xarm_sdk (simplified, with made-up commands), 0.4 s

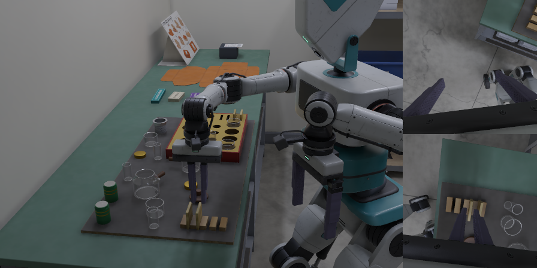R 543 69 100, 3 7 -100, 88 -47 0, 17. L 366 369 189, 0 0 -100, 0 -100 0, 128. Base. Camera 863 1138 802, -27 -87 -41, -95 31 -3
right.set_servo_cartesian([542.7, 69.3, 100.3, -179.8, -4.4, 62.2])
right.set_gripper_position(112)
left.set_servo_cartesian([365.8, 368.9, 189.2, -180.0, 0.0, 0.0])
left.set_gripper_position(850)
base.move(0.0, 0.0, 0.0)

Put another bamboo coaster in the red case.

right.set_servo_cartesian([543.9, 68.0, 96.2, -179.9, -4.9, 62.3])
left.set_servo_cartesian([365.6, 368.5, 189.5, -180.1, 0.0, 0.0])
base.move(-0.2, 0.0, 0.0)
